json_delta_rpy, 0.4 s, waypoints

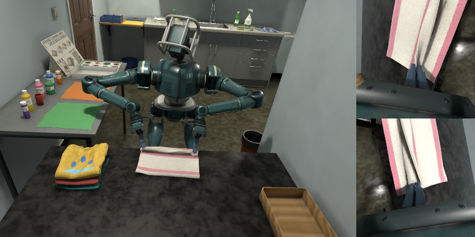R 468 -173 775, 57 32 -76, 80 0 60, 4. L 483 92 775, 60 -14 -79, -80 0 -61, 4. Base. Camera 1429 -74 1540, -85 6 -52, 2 100 8

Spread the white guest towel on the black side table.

{"right": {"position": {"x": 9.3, "y": -0.5, "z": 11.1}, "rotation": {"roll": -0.3, "pitch": 0.8, "yaw": 0.0}, "grip": 0.00}, "left": {"position": {"x": 8.9, "y": 0.3, "z": 10.6}, "rotation": {"roll": 0.0, "pitch": 0.8, "yaw": 0.0}, "grip": 0.00}}
